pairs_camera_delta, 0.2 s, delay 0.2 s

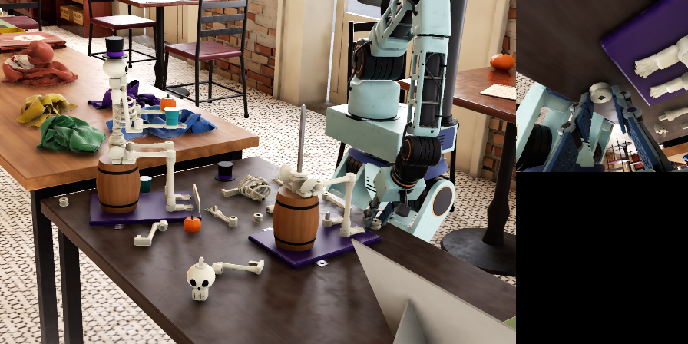R 287 110 1746, -20 55 81, -96 5 -27, 29. Base. Camera 741, 4 -93 -36

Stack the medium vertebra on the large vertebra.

position x=+1 y=-28 z=-11 rotation rx=-0.1 ry=+1.9 rz=+0.7 grip=-29 | base forward=+0 left=+0 turn_left=+0.0
